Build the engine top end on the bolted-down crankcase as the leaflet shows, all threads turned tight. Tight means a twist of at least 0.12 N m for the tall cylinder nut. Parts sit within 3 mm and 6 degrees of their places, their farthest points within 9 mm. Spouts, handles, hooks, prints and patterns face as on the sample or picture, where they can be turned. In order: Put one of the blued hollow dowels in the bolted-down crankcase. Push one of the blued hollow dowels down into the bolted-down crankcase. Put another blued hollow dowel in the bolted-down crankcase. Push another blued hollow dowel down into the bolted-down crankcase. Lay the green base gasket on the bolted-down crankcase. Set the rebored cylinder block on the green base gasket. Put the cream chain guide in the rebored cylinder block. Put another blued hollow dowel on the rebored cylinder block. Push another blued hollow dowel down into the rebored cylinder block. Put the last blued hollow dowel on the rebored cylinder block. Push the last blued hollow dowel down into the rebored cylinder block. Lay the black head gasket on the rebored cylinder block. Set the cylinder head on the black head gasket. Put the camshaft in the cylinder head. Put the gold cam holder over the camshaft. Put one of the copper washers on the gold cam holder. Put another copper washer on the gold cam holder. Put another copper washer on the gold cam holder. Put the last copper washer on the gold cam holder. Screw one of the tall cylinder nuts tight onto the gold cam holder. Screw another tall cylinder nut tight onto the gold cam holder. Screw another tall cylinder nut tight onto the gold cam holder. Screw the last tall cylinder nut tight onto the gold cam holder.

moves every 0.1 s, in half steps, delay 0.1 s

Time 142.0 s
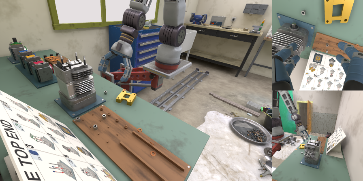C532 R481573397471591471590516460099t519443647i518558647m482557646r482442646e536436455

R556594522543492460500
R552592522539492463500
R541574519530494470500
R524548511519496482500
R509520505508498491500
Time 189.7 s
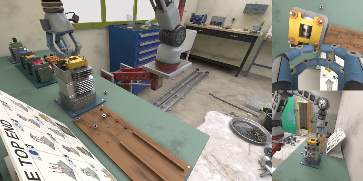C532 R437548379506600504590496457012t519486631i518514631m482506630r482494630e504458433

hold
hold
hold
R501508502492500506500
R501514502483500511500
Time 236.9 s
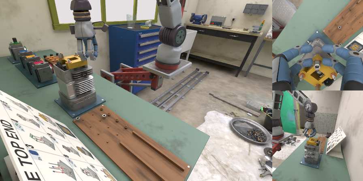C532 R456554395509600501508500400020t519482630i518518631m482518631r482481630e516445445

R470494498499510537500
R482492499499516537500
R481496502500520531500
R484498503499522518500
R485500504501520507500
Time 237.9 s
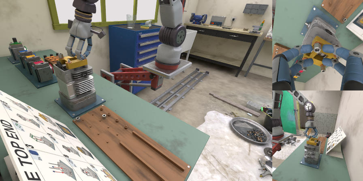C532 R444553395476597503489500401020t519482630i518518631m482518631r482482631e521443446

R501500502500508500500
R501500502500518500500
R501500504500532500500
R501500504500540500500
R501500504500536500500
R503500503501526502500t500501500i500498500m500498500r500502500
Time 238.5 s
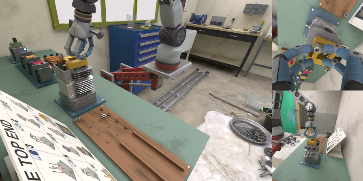C532 R444553396477597507474500404020t519482630i518518631m482518631r482482631e520444445

R501500502502512506500t500505500i500495500m500495500r500505500
R500498500503504507500m500495500
R500498500502500506500i500495500m500495500r500505500
Rt500498500i500495500m500495500r500505500
Ri500500499m500495500r500505500
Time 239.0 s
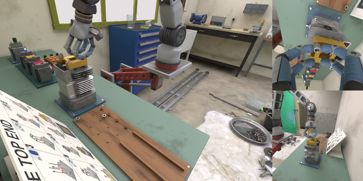C532 R444552397474596512459501409013t519486631i518514631m482514631r482486631e521444444

R500500500500502500500m500495500r500505500
R501500502500512500500i500501499m500495500r500505500
R503500503500528500500m500495500r500505500
R505500506500552500500t500505498i500494497m500494496r500505496
R508502509502576499500t500514493i500482490m500484488r500516488
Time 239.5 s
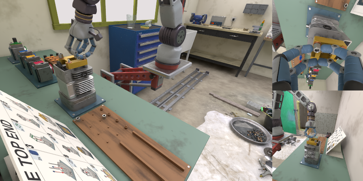C532 R444552397475596514451500413015t519483630i518514630m482507631r482493631e520444443

R508502509502590499500t499520488i500473481m500476479r500524479
R509500508500596500500t499520487i500471478m500474478r500525478
R512500506500600500500r500525480
R512500506500602500500t501520486
R514500504502602499500i500470478
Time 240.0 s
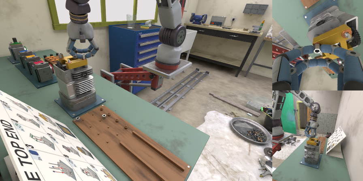C532 R447552399489596527408500460011t517486630i518514630m482505629r482495628e515449439

R514500501502600499500
R514502499502600499500
R513502497500602500500
R512502493500602500500
R512502490500600500500
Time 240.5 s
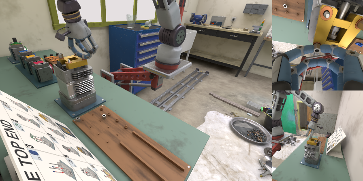C532 R451552399516595525415500552009t518487631i518512630m482505629r482495629e508453437

R510502487500600500500
R507502487500600500500
R504500486500598500500
R504500486500590500500
R501500489499570498500
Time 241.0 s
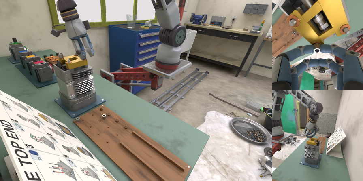C532 R453552396529595506483499599009t518487631i518512630m482505629r482495629e506452441

R501500492497546500500t500519484i499472479r500525479
R501502494498524501500
hold
hold
R500500497t502520485i499472480
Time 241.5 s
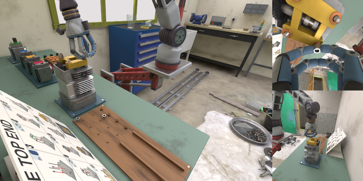C532 R454552394529595495520499598010t516487631i518512630m482505629r482495629e506451444

Ri499472480
Ri499472480
Ri498472480
Rt501519484i498472480
Ri498471479
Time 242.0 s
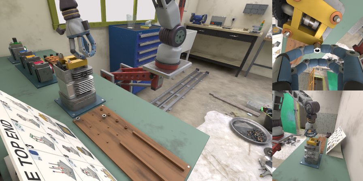C532 R454552394529596495520500598009t517487631i518513630m482505629r482495629e506451444

Ri498471479
Ri498471479
Ri498471480
R500502497500502500500i498472480
R500502497500512500500i498472480
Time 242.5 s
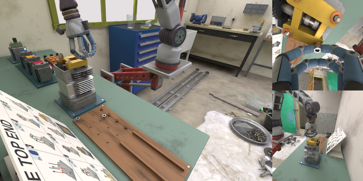C532 R454552394529595495519499598009t518488631i518513630m482505629r482495629e506451444

R499502496500524500500i498471480
R498502494498532501500i498471480
R498502494500534500500i498472480
R499502496500522500500i498472480
Rt500519483i498471479
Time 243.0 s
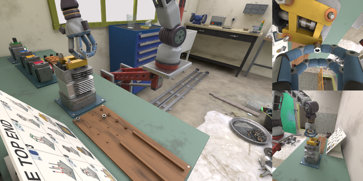C532 R453552393528596490535499594009t518487631i518513630m482505629r482495629e507450445

Ri498471479
Rt500519483i498471479
Ri498471479
Rt499511493i499484492m500486491r500514491
Rt500500501i500499500m500499500r500501500
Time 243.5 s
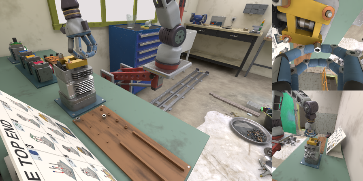C532 R453552393527596489541499591009t519488631i518513630m482505629r482495629e507450445

Rt501499500i500500501m500500501r500500501
Ri500501500m500501500r500499500
Rt500499499
Ri500501500m500500499r500499499
Rt500495499i500505500m500504499r500496499
Rt500494499i500509500m500510500r500490500
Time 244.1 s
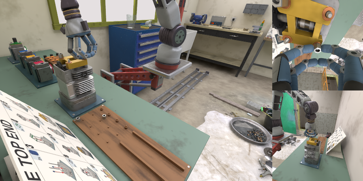C532 R453552393527596489541499591014t519485631i518515631m482507630r482493630e507450446

Rt500496500i500509500m500510501r500490501
Ri500504500m500508501
Rt500501501i500499500r500496501
Rt500501500i500497500
Ri500496500m500501500
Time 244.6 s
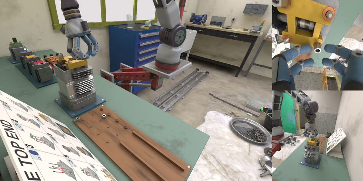C532 R453552393527596489541499591026t519480631i518523631m482517630r482483630e507450445

hold
R500500500500494500500
R501500502500482500500
R502500506500462500500
R502500509500436500500
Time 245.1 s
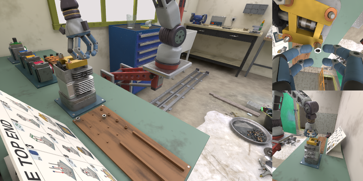C532 R453552393528596491534499594022t519481630i518519631m482518631r482482630e507450445

R500500513500416500500
R500500513500406500500
R499500514500404500500
R496500511500406500500
R495500509500422500500
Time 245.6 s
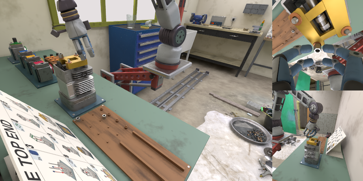C532 R453552397527596512461500592021t519481630i518519631m482518631r482482630e506453441

R495500507500444500500
R497500505503468497500t500503500i500496500m500497500r500503500
R498498501505486493500t500505500i500495500m500495500r500505500
R499498498505496493500i500495500
R500500500t500504500i500495500m500495500r500505500
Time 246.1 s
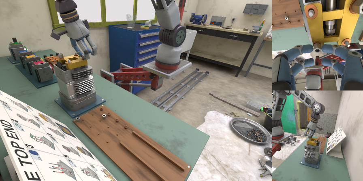C532 R452552398523595522432500573016t519484630i518516631m482516631r482484630e506454438

Rt500498500i500495500m500495500r500505500
Ri500500499m500495500r500505500
Ri500500499m500495500r500505500
Rm500495500r500505500
R502500499500508500500m500495500r500505500
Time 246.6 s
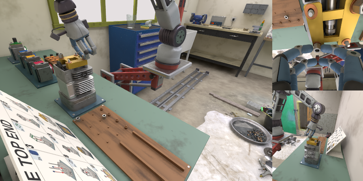C532 R452552398525594523431500573015t519483631i518514631m482509631r482492631e505455437

R502500496500522500500t500505498i500493497m500495497r500505497
R503500495500542500500t500513493i500482489m500485488r500515488
R504500492500566500500t500519488i500473481m500476479r500523479
R505500491500572500500t499518488i500472478m500475478r500525478
R504500492502558499500t499519487i500470477m500475479
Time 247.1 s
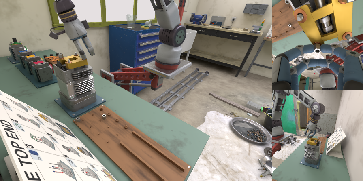C532 R453552397531594513460500592011t519486630i518513630m482505629r482495628e504455439

R503500495502536499500i500470478r500525480
Rt501520486
hold
hold
hold
hold
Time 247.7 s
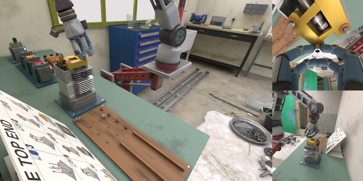C532 R453552396533594507480499598011t519487631i518514631m482505629r482495628e504454440

hold
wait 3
R503500500499500496500t500514490i500477485m500481487r500519487
R503500500501500492500t500504498i500492497m500494497r500506497
Rt500499500i500500501m500499500r500501500
Ri500501500m500501500r500499500
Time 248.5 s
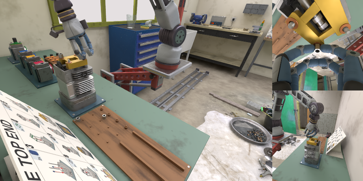C532 R453552396536593507481500598011t519487631i518514631m482505629r482495629e502455440

Rt500499500i500501500
Rt500499500i500501500m500500499r500499499
Rt500496500i500503500m500502499r500498499
Rt500493500i500507499m500509500r500491500
Ri500508499m500511501r500489501
Rt500498499i500505499
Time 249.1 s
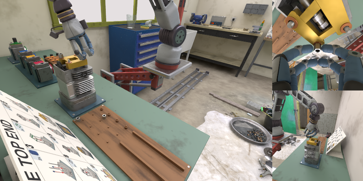C532 R454552396537593507481500598018t519483631i518517631m482508629r482492629e502455440

Rt500501499i500501500
R500490500t500502500i500497501
R500474500i500497500m500501500
R502460490i500497500
R507454471
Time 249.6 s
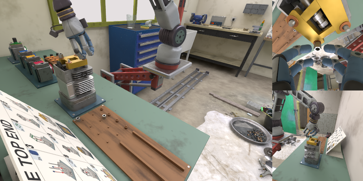C532 R454551396537593507480500598025t519480631i518521631m482518630r482482630e503455440

R515472442498500504500m500501500r500499501
R524504411498498507500
R529546396498496510500
R527580396497496513500r500499500
R518604411497496515500i500501500
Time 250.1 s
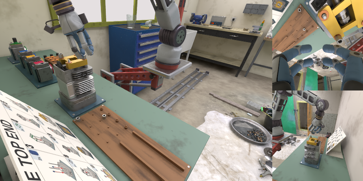C532 R457546382534594507479500598022t519481631i518519631m482519630r482481631e505457433

R510620423495496517500
R498626440495496517500
R487632452494496515500
R474632465496496514500
R466626476496496514500
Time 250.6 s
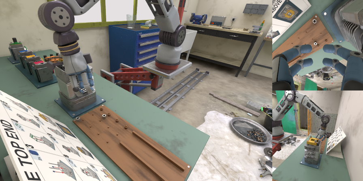C532 R459576362520598506476499597023t519481631i518520631m482519630r482480631e503469419

R464604488
R471572495498500507500
R482540499498500504500
R493516501
hold
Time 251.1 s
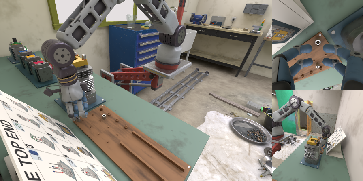C532 R452599358513599504474499597023t519481631i518520631m482519630r482480631e496482412

hold
R501508502500504500500
R503520500500510500500
R503534500500512500500
R502536499500512500500
